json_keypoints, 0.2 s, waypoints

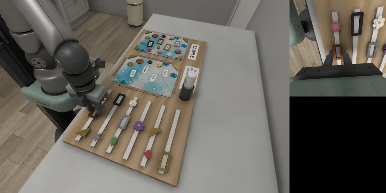R 323 -115 39, 0 0 -100, 100 0 0, 29. Camera 592 -349 503, -21 59 -78, 94 34 1
{"arm": {"points": [322.6, -115.0, 158.7, 298.5, -114.7, 38.6, 347.6, -114.7, 38.8]}}

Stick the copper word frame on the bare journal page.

{"arm": {"points": [322.8, -113.9, 163.7, 302.3, -113.7, 43.6, 344.4, -113.6, 43.8]}}
